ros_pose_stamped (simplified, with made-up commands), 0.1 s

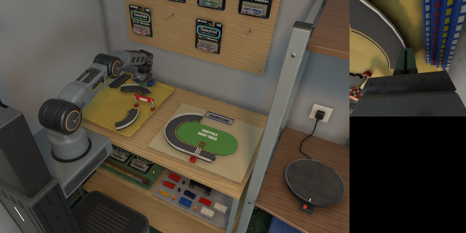R 687 82 33, 0 14 -99, 100 -3 0, 3. Base. Camera -428 -750 975, 66 37 -65, 49 -87 0
pose: {position: {x: 0.6870, y: 0.0822, z: 0.0335}, orientation: {x: -0.716, y: -0.695, z: -0.051, w: 0.050}}
gripper: {position: 0.0035}
base: {forward: 0.0000, left: 0.0000, turn_left: 0.000}

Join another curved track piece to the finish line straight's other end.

pose: {position: {x: 0.6869, y: 0.0822, z: 0.0484}, orientation: {x: -0.716, y: -0.695, z: -0.050, w: 0.051}}
gripper: {position: 0.0037}
